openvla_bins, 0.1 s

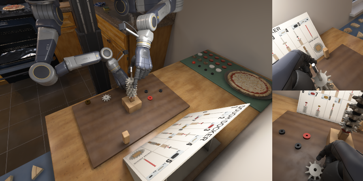R -34 -26 765, 35 51 79, 44 66 -61, 31, tips 15 15 124, 15 78 126, 7 43 74, -10 40 66, -21 39 60. L -18 -55 546, -38 71 60, -26 -70 67, 63, tips 15 8 124, 15 -98 126, 6 -43 74, -10 -41 66, -21 -39 59. Base. Camera 584, 2 -69 -72

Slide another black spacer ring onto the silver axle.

128 128 128 128 128 128 81 128 128 128 128 128 128 128 128 128 128 128 128 128 128 128 134 126 129 128 128 128 130 128 125 127 128 128 128 128 128 128 128 128 128 128 128 128 128 128 128
